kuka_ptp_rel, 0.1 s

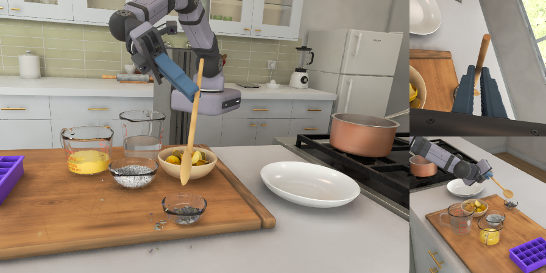R joints 86 41 76 73 62 22, 327 -574 222, 86 -25 -45, 15 -71 69, 10. Torso joints 847. Camera 630 -1089 303, -44 85 -27, 88 48 6

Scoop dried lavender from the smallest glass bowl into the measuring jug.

PTP_REL {A1 -0.46, A2 0.39, A3 0.59, A4 2.55, A5 -0.95, A6 1.22}
GRIP(0.0)
